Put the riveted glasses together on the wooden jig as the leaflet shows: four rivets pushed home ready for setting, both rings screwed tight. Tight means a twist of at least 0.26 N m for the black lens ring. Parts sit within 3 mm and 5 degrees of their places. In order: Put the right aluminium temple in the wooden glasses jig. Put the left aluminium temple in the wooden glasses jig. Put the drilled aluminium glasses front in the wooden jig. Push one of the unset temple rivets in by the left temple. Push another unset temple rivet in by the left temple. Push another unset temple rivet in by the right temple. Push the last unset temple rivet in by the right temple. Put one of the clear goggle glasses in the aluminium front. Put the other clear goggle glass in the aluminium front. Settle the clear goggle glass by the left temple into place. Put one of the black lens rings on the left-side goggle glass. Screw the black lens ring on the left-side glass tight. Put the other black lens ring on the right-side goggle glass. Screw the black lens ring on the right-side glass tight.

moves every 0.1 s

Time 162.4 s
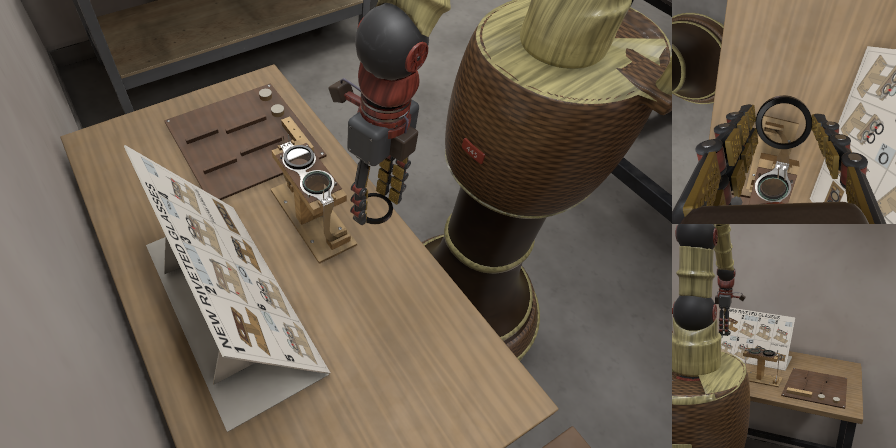C554 R514654377501600499434500425058e566506422

R462499552501480502500
R464501551501481501500
R467506546501483501500
R470513541501485501500
R476519533501488501500
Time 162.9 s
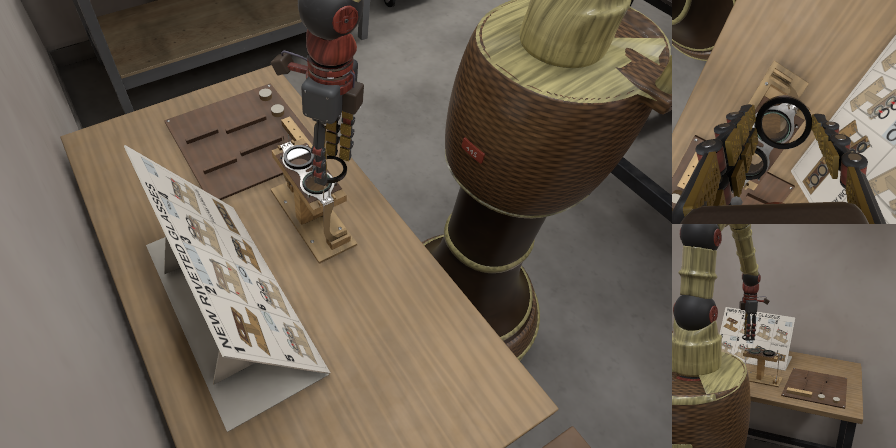C554 R497658400500600499460499408058e557508432

R482522525501490501500
R490523516501494501500
R495522509501497501500
R498517504
R500511502
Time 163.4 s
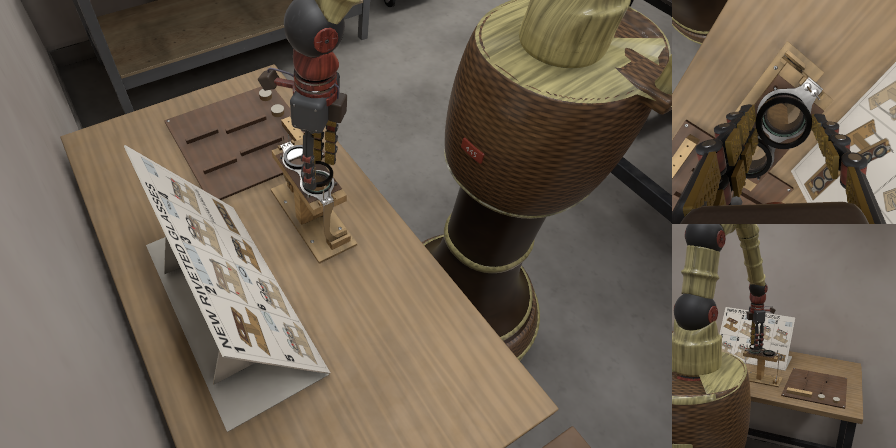C554 R492669406500600500467500405058e548514432

R501505501
hold
hold
hold
R500500501
R500501501
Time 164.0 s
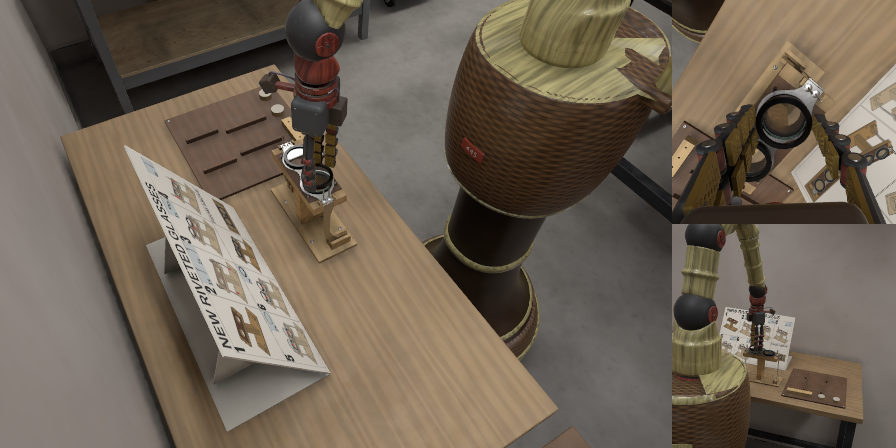C554 R492670406500600500467500405058e547515432

R500503501
R501504501
R501505501
R501504501
R500503501
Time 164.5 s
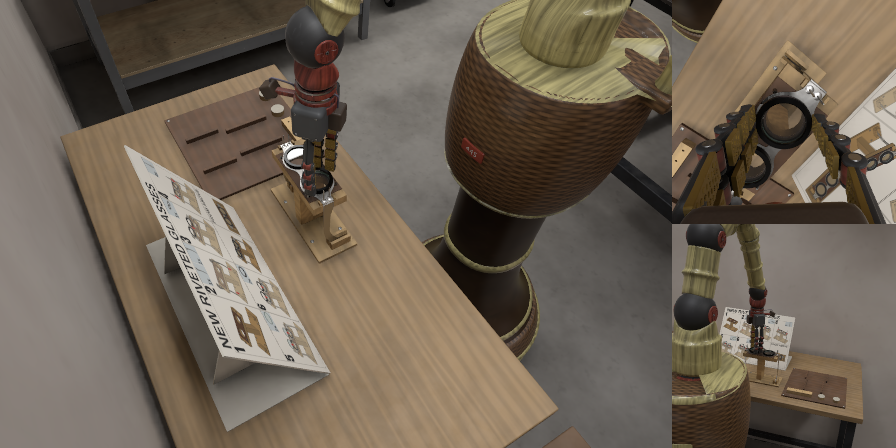C554 R492673406500600500467500405058e546517431

R500501500
hold
R501500501
hold
hold
R501500501499522500500
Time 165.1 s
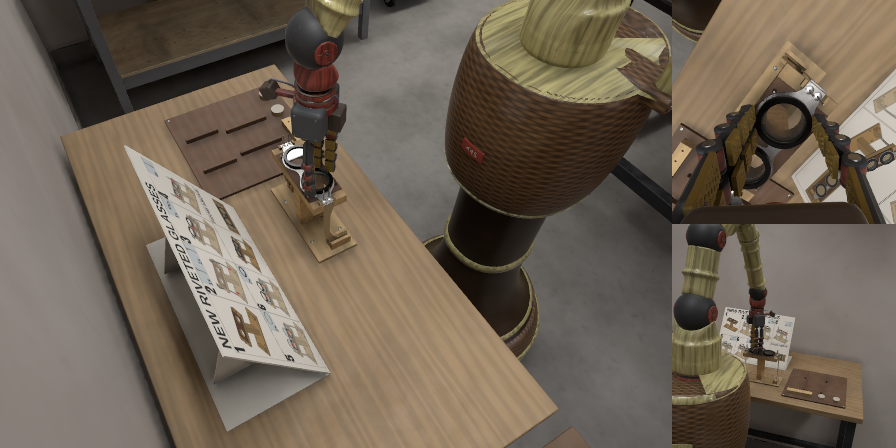C554 R492673405500600500466500406058e546517431

R500500501499545500500
R500500501499557500500
R500500500499558500500
R500500500499558500500
R500500500499558500500
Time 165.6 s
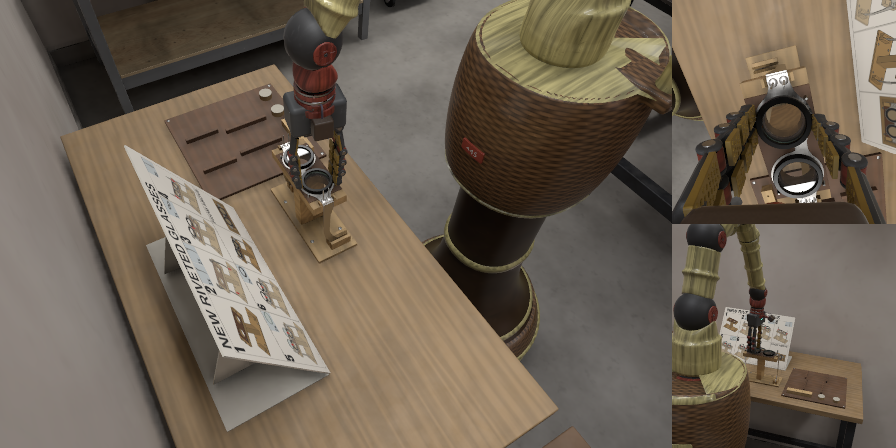C554 R492673405500600500403500477058e545517430

R500500501499558501500
R500500501499555501510
R500500501499536501507
hold
hold
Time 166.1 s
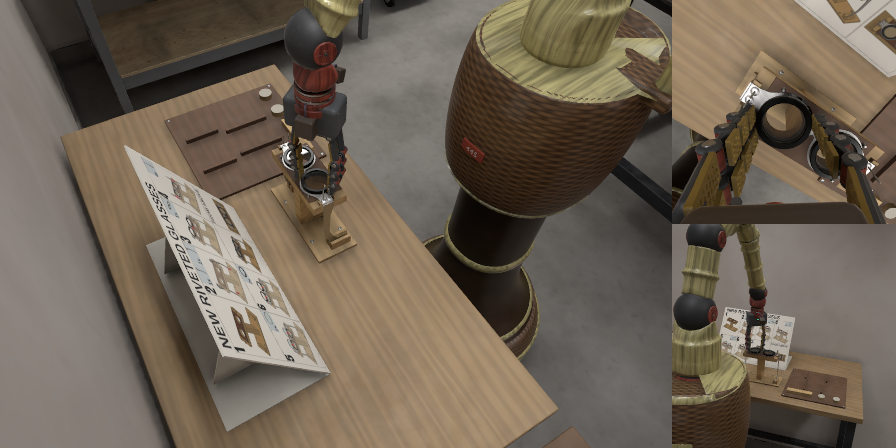C554 R492673405500600500407500538058e545517431

hold
hold
hold
hold
hold
hold
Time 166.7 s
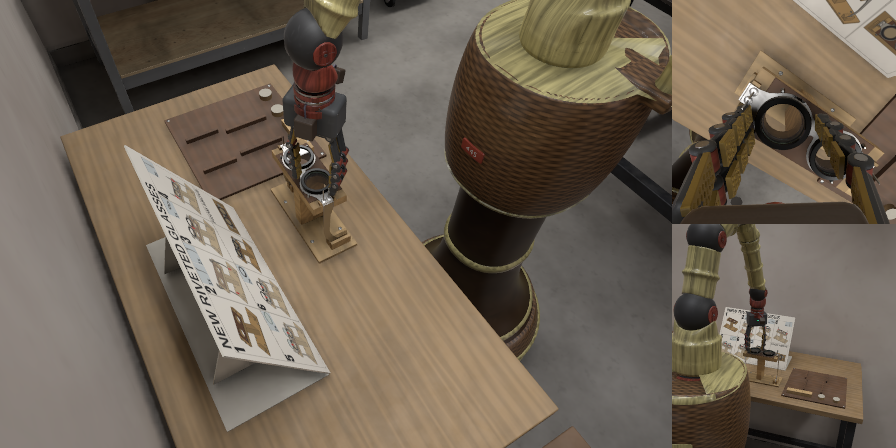C554 R492674405500600500407500538065e545517431

R501499501500497500500
R501498501500478500500
R501498502500457500500
R501498502500444500500
R501498501501442501500
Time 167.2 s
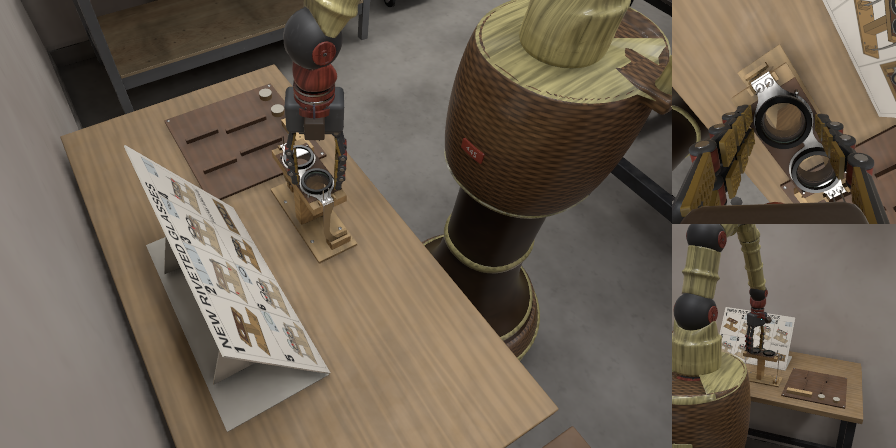C554 R492674406500600500401500489065e545517431

R501498501501442501500
R501499501500443501500
R500499501500443500500
R500499501500446500485
R500498500500465500500
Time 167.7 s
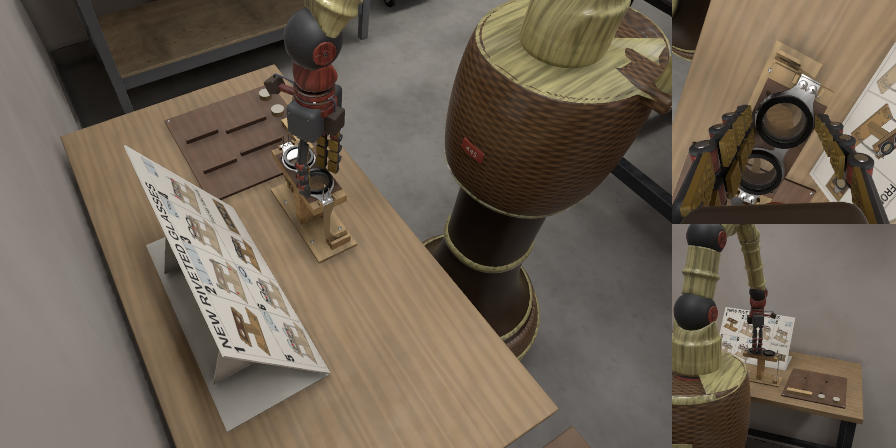C554 R492674406500600500457500410065e545517431

R501498501500486500500
hold
hold
hold
hold
